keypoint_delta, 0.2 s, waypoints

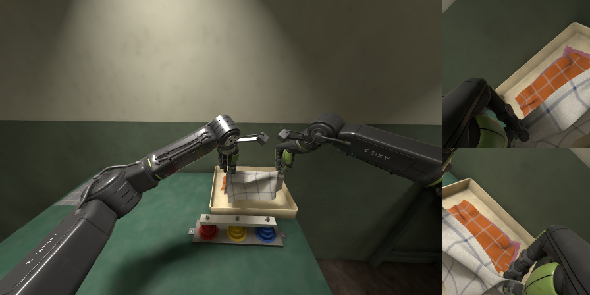R 218 314 458, -7 100 -1, -19 0 98, 0, tips 15 34 123, 21 47 125, 7 51 125, -13 47 122, -28 49 109. L 42 323 463, 2 100 -1, -15 0 -99, 0, tips 10 -54 116, 20 -37 120, 4 -61 125, -13 -47 121, -28 -48 109. Base. Camera 1306, 0 44 90, 100 0 0

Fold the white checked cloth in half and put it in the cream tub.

R500524500500501501500500501t505536482i497478488m498489494r500502500l500501500 L498523499501500499501500499t508484491i498510494m501509495r500500500l500500500 B500499500
